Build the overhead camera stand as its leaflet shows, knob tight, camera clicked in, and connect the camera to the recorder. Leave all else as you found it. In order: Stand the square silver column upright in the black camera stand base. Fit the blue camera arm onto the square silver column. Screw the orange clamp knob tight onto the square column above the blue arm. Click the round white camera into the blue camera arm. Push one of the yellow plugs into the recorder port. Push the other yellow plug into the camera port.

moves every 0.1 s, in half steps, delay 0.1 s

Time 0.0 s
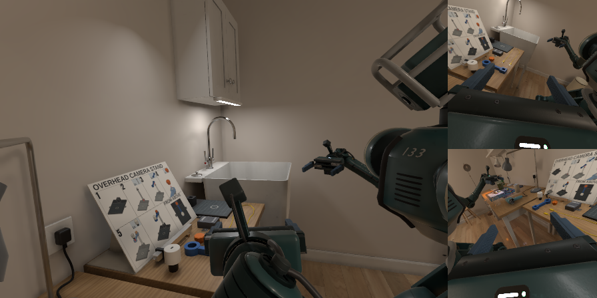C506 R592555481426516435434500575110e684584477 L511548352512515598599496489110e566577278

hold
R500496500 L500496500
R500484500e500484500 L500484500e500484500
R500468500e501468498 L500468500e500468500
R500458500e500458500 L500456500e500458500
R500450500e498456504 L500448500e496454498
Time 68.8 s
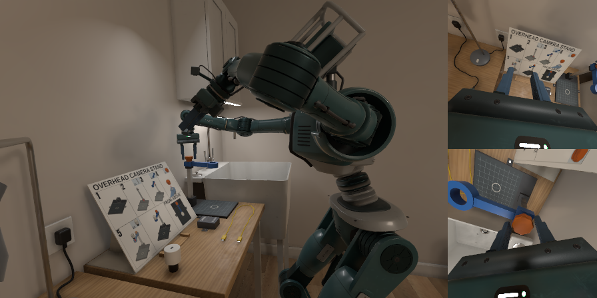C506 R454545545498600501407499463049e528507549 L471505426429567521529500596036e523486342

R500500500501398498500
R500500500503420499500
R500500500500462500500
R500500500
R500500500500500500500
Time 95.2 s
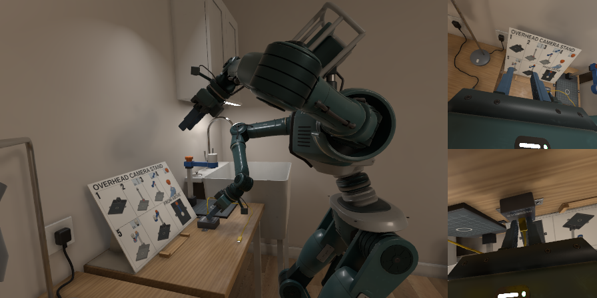C506 R480599487433570523468501405023e520514533 L471505426429567521529500596036e523486342

hold
hold
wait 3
R512482496
R527466492498500499500
R536460487492508494500
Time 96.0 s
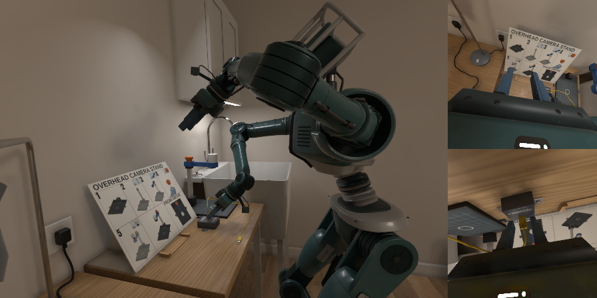C506 R482596486433571523468500405033e520513533 L471505426429567521529500596036e523486342

R540466482481518488500
R534484480467528480500
R527502483459536474500
R525510482455540473500
R526510478453540472500e521518537
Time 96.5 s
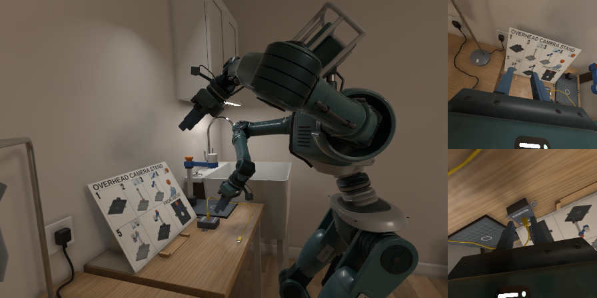C506 R491591481451586516445484418033e522511539 L471505426429567521529500596036e523486341

R526508478453540472500e524516540
R527508477451540471500e528522542
R525508476451540471500e531526541
R523506477453540472500
R523504477453540472500
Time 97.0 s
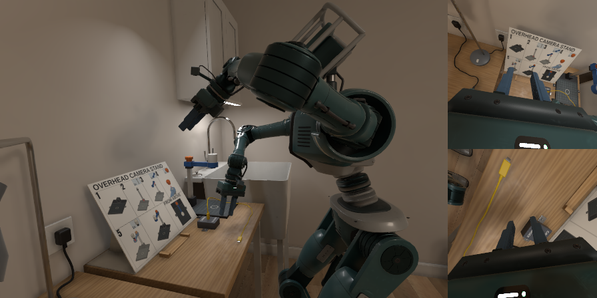C506 R499593475477597487414474457033e529517550 L471505426429567521529500596036e523486342

R523502475453540472500
R521502476453540472500
R521502476452540474500
R524500473452540476500
R526502468455536479500
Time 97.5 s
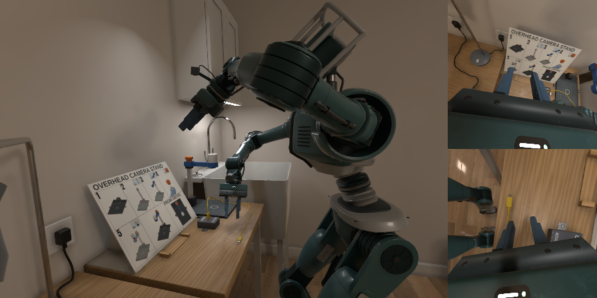C506 R505594468490587451401490503033e540526560 L471505426429567521529500596036e523486341

R528516460463532491500
R528528453472526499500
R520534458484514502500
R506536470
R498524484
